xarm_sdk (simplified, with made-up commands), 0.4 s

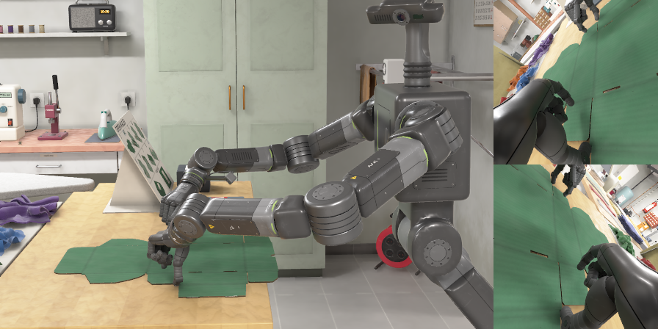R 584 -179 16, 19 16 -97, 39 89 22, 42, tips 15 7 117, 15 85 118, 6 44 74, -10 40 66, -22 39 59. L 579 151 16, 19 -16 -97, -40 89 -22, 42, tips 15 -7 117, 15 -85 119, 6 -44 74, -10 -40 66, -21 -39 60. Base. Camera 436 1831 581, -2 -98 -19, -100 2 -1
right.set_servo_cartesian([583.9, -178.9, 16.0, 167.0, 6.1, 154.9])
right.set_gripper_position(376)
right.move_thumb(14.9, 6.9, 116.7)
right.move_index(15.3, 85.0, 117.9)
right.move_middle(6.3, 43.6, 74.2)
right.move_ring(-10.0, 40.1, 65.9)
right.move_little(-21.6, 38.9, 59.4)
left.set_servo_cartesian([579.2, 150.5, 16.0, -167.0, 6.1, -154.2])
left.set_gripper_position(374)
left.move_thumb(14.8, -7.0, 116.7)
left.move_index(14.7, -85.0, 118.5)
left.move_middle(6.1, -43.5, 74.0)
left.move_ring(-9.8, -39.9, 66.2)
left.move_little(-21.0, -39.0, 59.8)
base.move(0.0, 0.0, 0.0)

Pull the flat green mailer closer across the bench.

right.set_servo_cartesian([587.5, -181.8, 19.1, 167.2, 5.9, 155.5])
right.set_gripper_position(234)
right.move_thumb(16.1, 21.3, 114.3)
right.move_index(16.3, 72.9, 115.9)
right.move_middle(6.3, 43.6, 71.2)
right.move_ring(-10.0, 40.1, 62.9)
right.move_little(-20.6, 39.9, 57.4)
left.set_servo_cartesian([582.4, 154.0, 18.4, -167.3, 5.9, -154.8])
left.set_gripper_position(228)
left.move_thumb(16.0, -21.7, 114.8)
left.move_index(16.7, -72.0, 117.5)
left.move_middle(6.1, -43.5, 71.0)
left.move_ring(-9.8, -39.9, 63.2)
left.move_little(-21.0, -39.1, 57.8)
base.move(0.0, -0.2, 0.0)
